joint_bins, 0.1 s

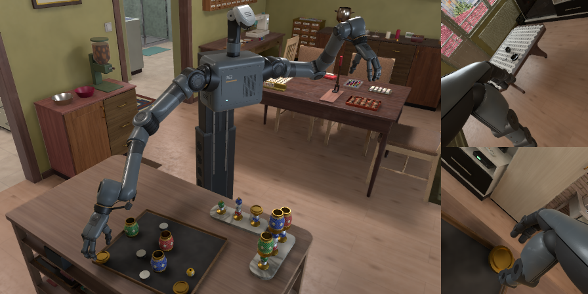R joints 5 60 -12 51 43 -36 44, 430 -777 72, 0 1 -100, 56 -83 0, 62, tips 17 8 123, 27 86 125, 6 86 124, -13 40 67. L joints 0 77 47 120 85 -103 20, 423 462 555, 0 0 -100, -100 0 0, 96, tips 17 13 122, 29 -106 123, 6 -107 125, -18 -107 121. Torso joints 784. Camera 1442 -857 1020, -76 43 -49, 49 87 2

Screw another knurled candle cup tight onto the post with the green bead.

130 126 127 124 128 130 127 165 128 128 128 128 128 128 128 128 128 128 128 128 128 128 128 128 128 128 128 255 128 128 128 128 128 128 128 128 128 128 128 128 128
